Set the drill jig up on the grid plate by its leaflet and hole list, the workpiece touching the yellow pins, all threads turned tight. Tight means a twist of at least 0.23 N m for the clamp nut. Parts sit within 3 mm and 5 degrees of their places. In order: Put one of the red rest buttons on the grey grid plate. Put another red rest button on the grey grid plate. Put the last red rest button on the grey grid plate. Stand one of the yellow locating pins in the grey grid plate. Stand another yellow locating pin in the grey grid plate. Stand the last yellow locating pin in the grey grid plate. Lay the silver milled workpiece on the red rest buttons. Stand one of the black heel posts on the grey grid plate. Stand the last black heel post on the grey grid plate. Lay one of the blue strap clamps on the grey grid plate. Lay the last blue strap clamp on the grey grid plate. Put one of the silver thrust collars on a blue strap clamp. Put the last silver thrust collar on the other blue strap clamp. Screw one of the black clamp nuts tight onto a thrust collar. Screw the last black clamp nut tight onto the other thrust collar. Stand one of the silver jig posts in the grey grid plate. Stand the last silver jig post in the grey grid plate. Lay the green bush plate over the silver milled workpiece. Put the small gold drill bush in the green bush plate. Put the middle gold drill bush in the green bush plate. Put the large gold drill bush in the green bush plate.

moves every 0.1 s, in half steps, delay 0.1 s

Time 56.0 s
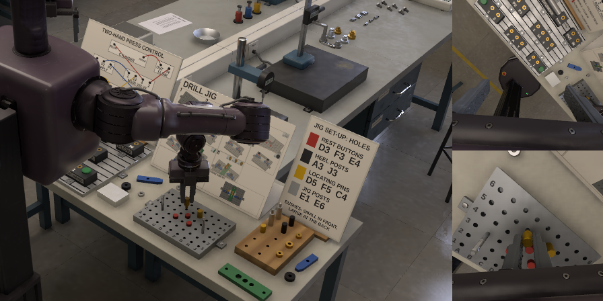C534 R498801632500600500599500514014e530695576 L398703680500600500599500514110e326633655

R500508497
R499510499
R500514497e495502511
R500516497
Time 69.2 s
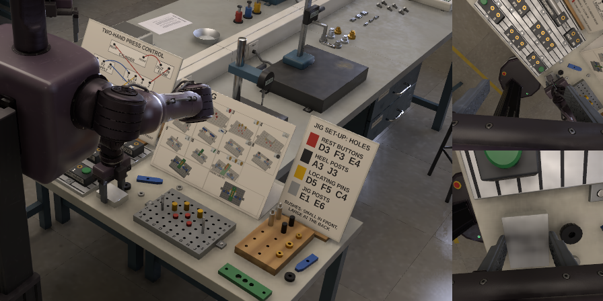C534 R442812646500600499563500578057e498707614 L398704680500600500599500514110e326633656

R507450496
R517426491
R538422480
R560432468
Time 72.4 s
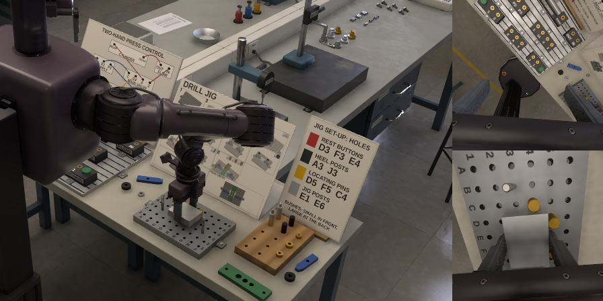C534 R497805621500600500560501580057e532693571 L398703680500600500599500514110e326633656

hold
R499498499
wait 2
R497500500500502500510
hold
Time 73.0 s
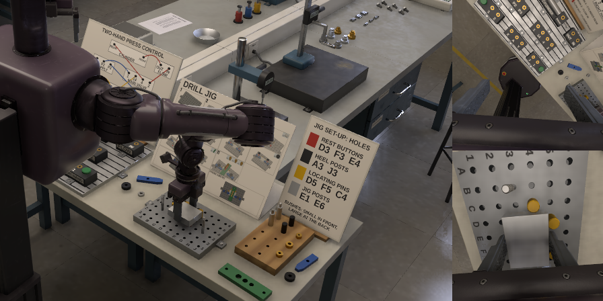C534 R497805621500600499560500580057e532693571 L398703680500600500599500514110e326633656

hold
hold
hold
hold
R500486497
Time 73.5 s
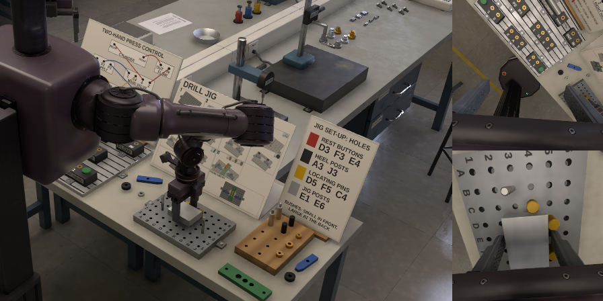C534 R497805621500600499560501580067e532693571 L398704680500600500599500514110e326633656

R500466497
R511448497e505468489
R530440495
R559452490500508500461
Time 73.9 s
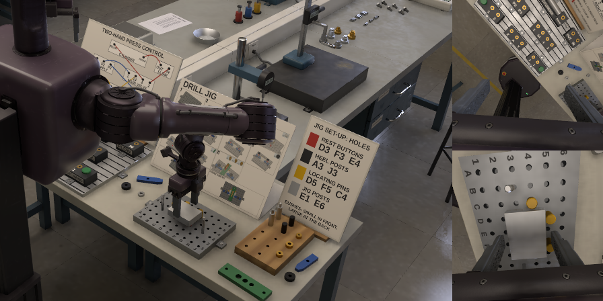C534 R498798621500600500560500580067e533690569 L398703680500600500599500514110e326633656

R592474487500518500500
R613488485500524500500
R617494484500528500500
R616496485500530500500
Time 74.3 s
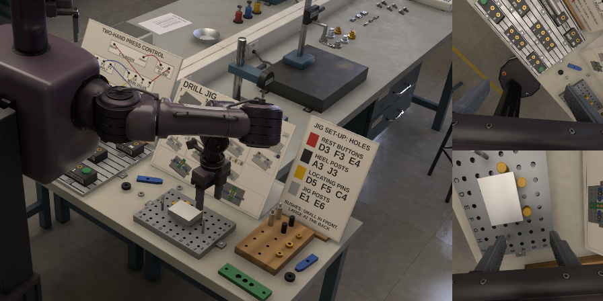C534 R516791619500600500569501572056e535685557 L398703680500600500599500514110e326633656

R613496485499530499500
R613496485500528497500
R613496485501528499500
R611498484500526500500e501498517
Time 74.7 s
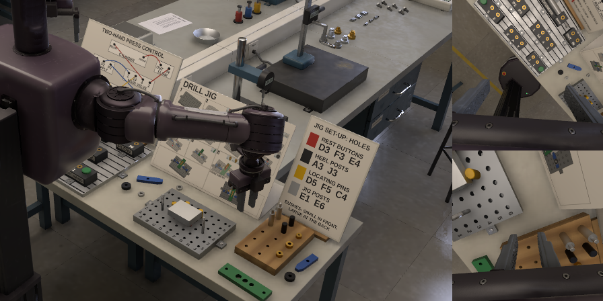C534 R546791615500600500585500553028e535685552 L398703680500600500599500514110e326633656

R606504484499522499500e498498531
R583512490500516497500
R547526494
R518526495
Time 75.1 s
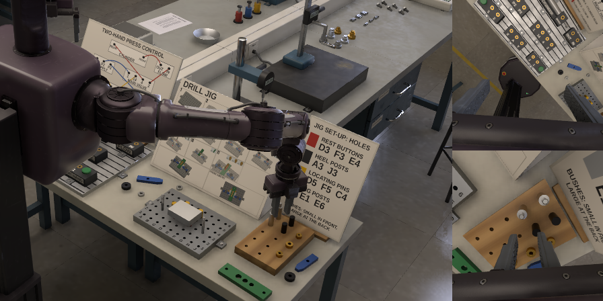C534 R565792613499600500592501540028e535685556 L398703680500600500599500514110e326633656

hold
hold
hold
R499498499
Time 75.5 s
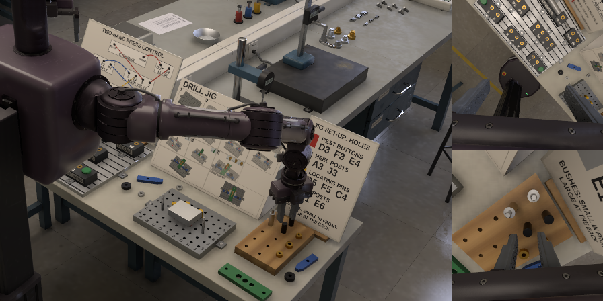C534 R568796612500600499592500539028e534687558 L398703680500600500599500514110e326633656

R500506500
R497520500
R496528502
R497530500
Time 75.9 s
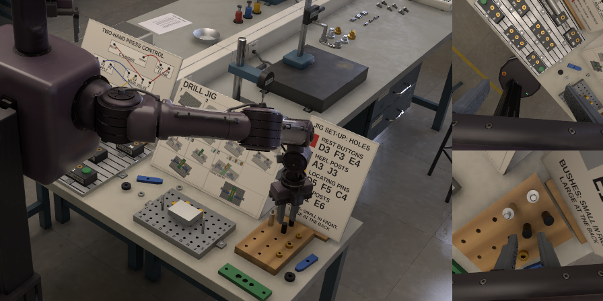C534 R568798612500600500592500539028e534688559 L398703680500600500599500514110e326633656

R497522500
R497514497
R496506499
hold
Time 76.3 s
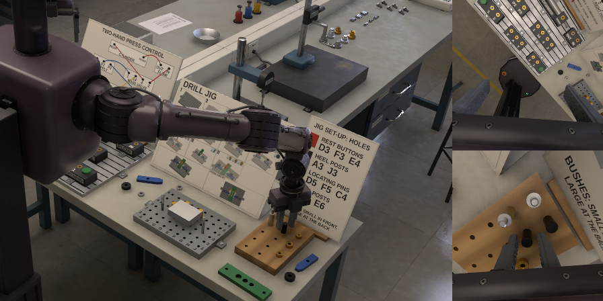C534 R568803613500600499592500539028e534691561 L398703680500600500599500514110e326633656

hold
R499498499500500500479
hold
hold
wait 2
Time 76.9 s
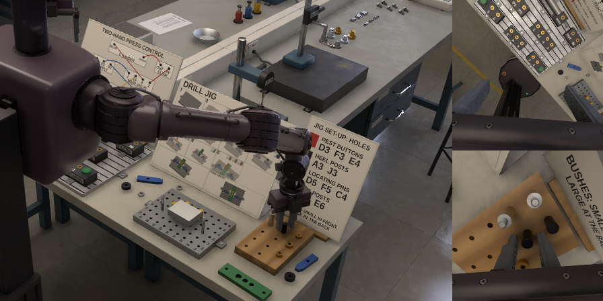C534 R568804613500600499592500539028e534691562 L398703680500600500599500514110e326633656

hold
hold
hold
R497494500
R496476499
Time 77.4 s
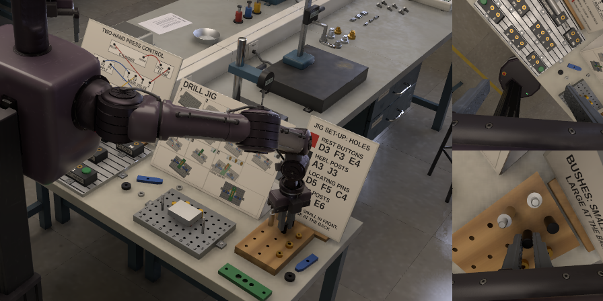C534 R568804613500600499592500539014e534691561 L398703680500600500599500514110e326633656

R493458499
R473452494
R447458489
R425476484
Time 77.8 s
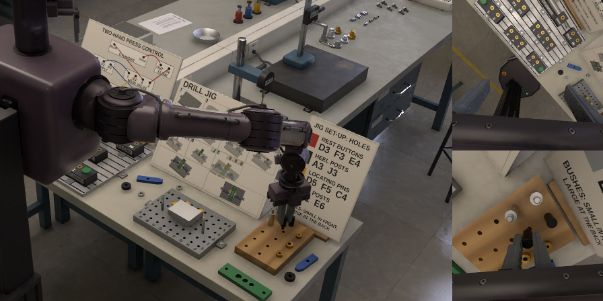C534 R564796612500600500592500539014e535686554 L398703680500600500599500514110e326633656

R407494482
R399502482
R398504481
R398504481
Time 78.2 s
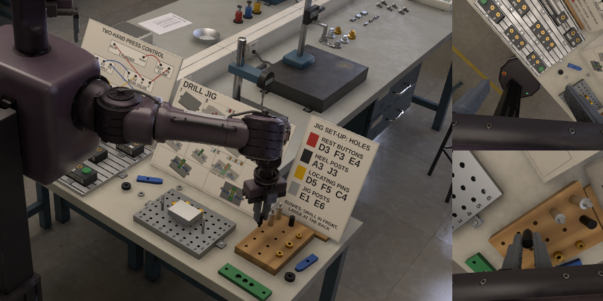C534 R547794609500600499592500539014e534686547 L398703680500600500599500514110e326633656

R400504480
R405504482
R410506482
R435512488e502504513
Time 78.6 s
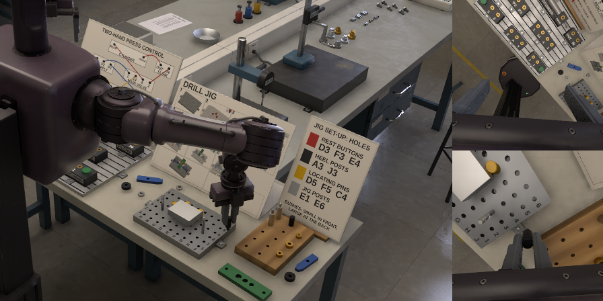C534 R522796604500600499592500539014e534688542 L398703680500600500599500514110e326633656

R460520493e503502517
R483514498
R494504497
hold
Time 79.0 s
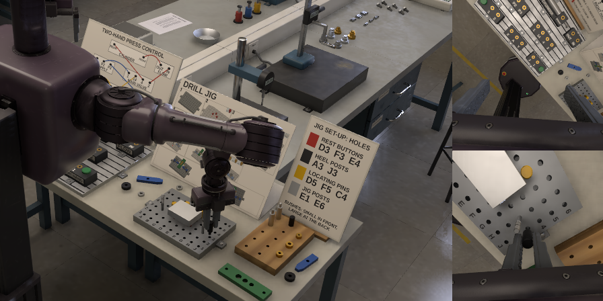C534 R515799603500600499592500539014e534688545 L398703680500600500599500514110e327633656

hold
hold
hold
hold
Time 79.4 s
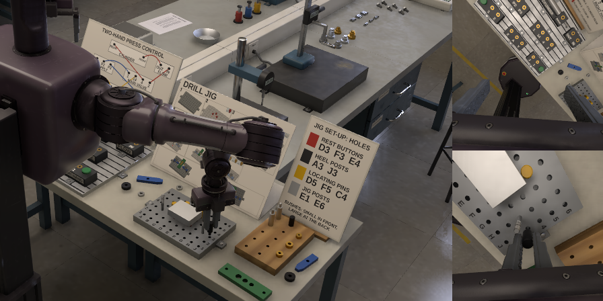C534 R515799603500600499592500539014e534688544 L398703680500600500599500514110e326633656

R497498500
hold
hold
hold
R499504499
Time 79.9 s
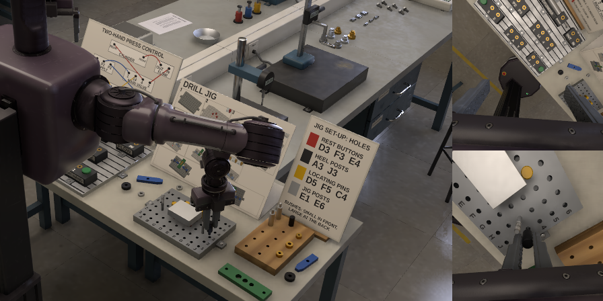C534 R515799603500600499592500539014e534688545 L398703680500600500599500514110e326633656

R500508500
R500508500
R500508500
R499508499
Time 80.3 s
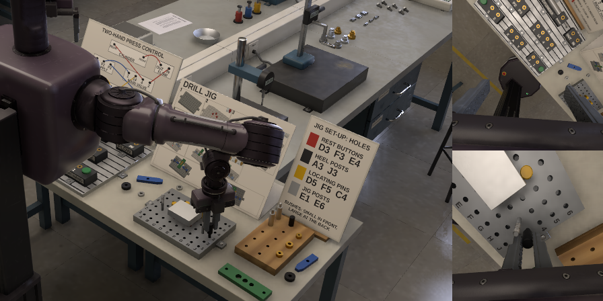C534 R515801603500600499592500539014e534689545 L398703680500600500599500514110e326633656

R499510499
R499514499
R499518499
R499510499
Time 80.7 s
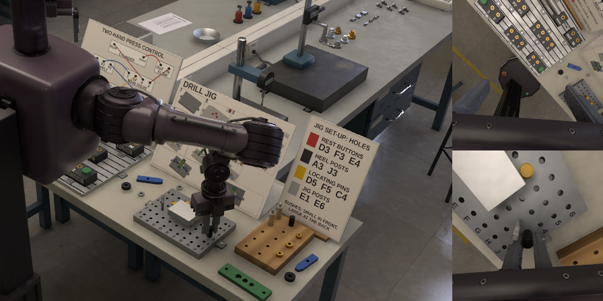C534 R515804603500600499592500539014e534690547 L398703680500600500599500514110e326633656

hold
hold
R499500499500500500510
hold
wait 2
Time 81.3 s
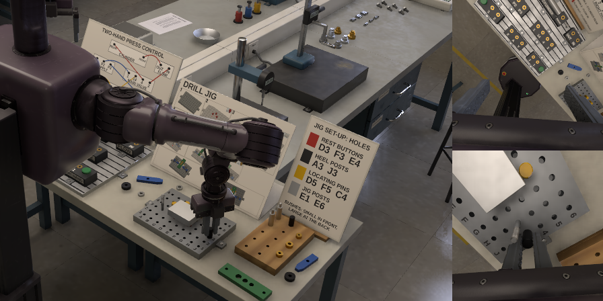C534 R515805603500600499592500539014e534690547 L398703680500600500599500514110e326633656

hold
hold
R497494500
R497476500
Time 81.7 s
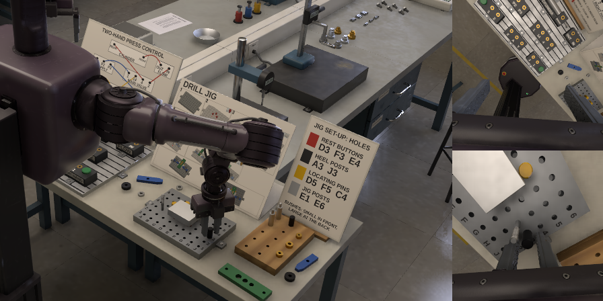C534 R515805603500600499592500539024e534690547 L398703680500600500599500514110e326633656

R503460500
R524458506
R548466513500500500503
R571474520
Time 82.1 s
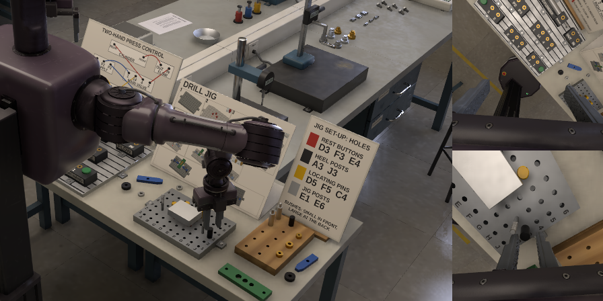C534 R519797604500600500592500539024e534687544 L398703680500600500599500514110e326633656

R586482526
R591484528
R593484527
R591484525
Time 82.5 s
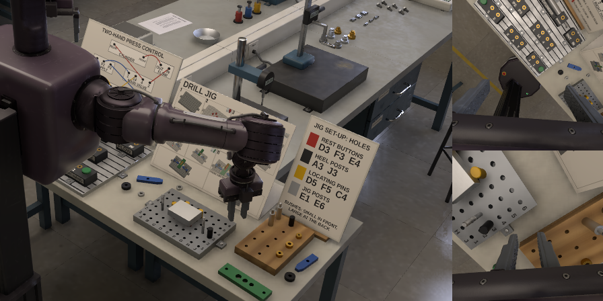C534 R536794609500600499592501539027e534686546 L398703680500600500599500514110e327633656

R590482527e504494548
R590482527e502492554
R590486527
R586498526
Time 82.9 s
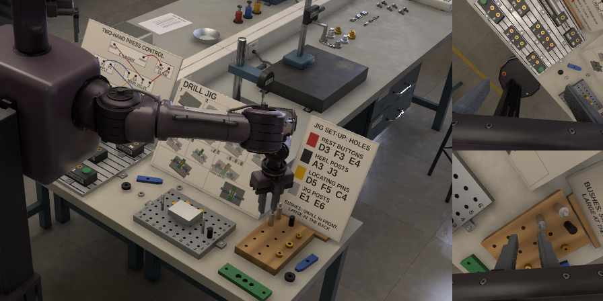C534 R559790616500600499592501539027e535685558 L398703680500600500599500514110e326633656

R576514522
R548526513
R520530505
R506518500
